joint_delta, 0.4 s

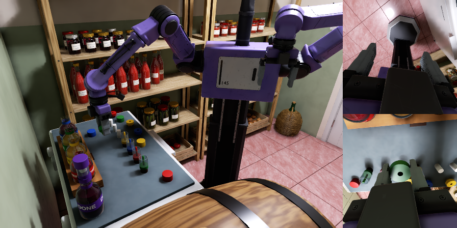R joints 138 9 -44 97 46 -58 -3, 423 -542 1028, 0 0 -100, -67 -74 0, 41. L joints 155 39 65 122 -7 -103 101, 321 103 1239, 0 0 -100, 0 -100 0, 94. Torso joints 823. Base. Camera 1154 -123 1522, -87 -16 -47, -18 98 0

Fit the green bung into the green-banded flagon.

R449654445253499350572480 L499499500500499501500500 B500500500
